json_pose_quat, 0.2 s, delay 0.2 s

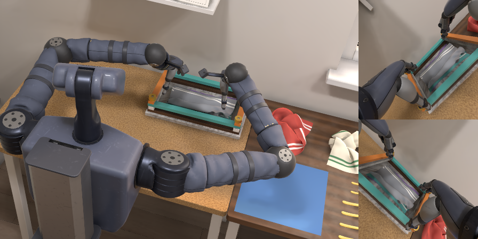R 585 -276 942, 8 0 -100, 97 22 8, 96, tips 15 -12 123, 21 105 124, 4 106 126, -12 107 122, -28 104 102. L 582 -88 942, 8 0 -100, -97 24 -8, 96, tips 15 12 123, 21 -106 124, 4 -106 126, -13 -107 122, -28 -104 102. Base. Camera -839 -427 2144, 71 15 -69, 28 -96 8
{"right": {"position": [0.585, -0.276, 0.942], "rotation": [0.030, 0.625, 0.780, 0.026], "gripper": 0.096, "thumb": [0.015, -0.012, 0.123], "index": [0.021, 0.105, 0.124], "middle": [0.004, 0.106, 0.126], "ring": [-0.012, 0.107, 0.122], "little": [-0.028, 0.104, 0.102]}, "left": {"position": [0.582, -0.088, 0.942], "rotation": [0.030, -0.615, 0.788, -0.025], "gripper": 0.096, "thumb": [0.015, 0.012, 0.123], "index": [0.021, -0.106, 0.124], "middle": [0.004, -0.106, 0.126], "ring": [-0.013, -0.107, 0.122], "little": [-0.028, -0.104, 0.102]}, "base": [0.000, 0.000, 0.000]}

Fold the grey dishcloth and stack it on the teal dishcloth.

{"right": {"position": [0.553, -0.277, 0.957], "rotation": [0.042, 0.624, 0.779, 0.032], "gripper": 0.095, "middle": [0.004, 0.107, 0.126], "little": [-0.028, 0.105, 0.102]}, "left": {"position": [0.550, -0.088, 0.957], "rotation": [0.042, -0.615, 0.787, -0.034], "index": [0.021, -0.105, 0.125], "ring": [-0.013, -0.107, 0.121], "little": [-0.028, -0.105, 0.102]}}
